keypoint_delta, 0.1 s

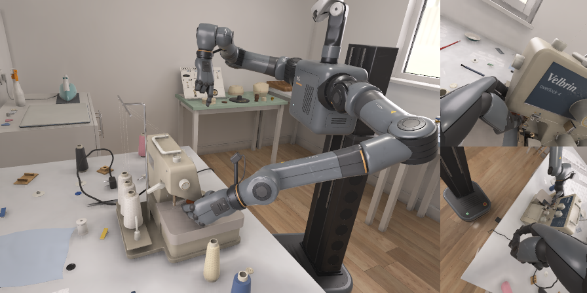R -59 239 1142, -28 83 49, 26 55 -79, 0, tips 35 77 95, 30 110 121, 6 40 65, -13 38 60. L -52 450 654, -49 51 70, 70 -24 67, 6, tips 16 -30 123, 25 -60 125, 6 -45 64, -14 -43 57. Base. Camera 1312, 2 38 92, 100 -6 0

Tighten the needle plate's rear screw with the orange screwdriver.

R501500500t500500500i500500500m500500500r500500500 L514500510467500478480497481t506476492i498523490m500500500r500500500 B500500500
